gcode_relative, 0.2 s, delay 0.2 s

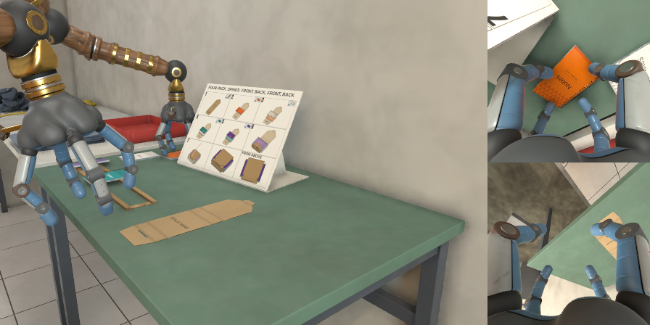R 458 -138 942, 24 6 -97, 77 59 23, 118, tips 0 -69 179, 68 0 179, 0 68 179, -68 0 179. L 500 684 823, 0 1 -100, -75 -67 0, 106, tips 0 64 179, 53 0 177, -3 -62 179, -44 0 175. Base. Camera 705 -793 1184, 2 96 -27, 100 -3 -1

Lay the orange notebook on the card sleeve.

T1 G91 G1 X0.0 Y0.0 Z0.0 A0.0 B0.0 C0.0 S117.9
T2 G91 G1 X-1.6 Y1.1 Z4.9 A0.0 B0.0 C0.0 S91.3
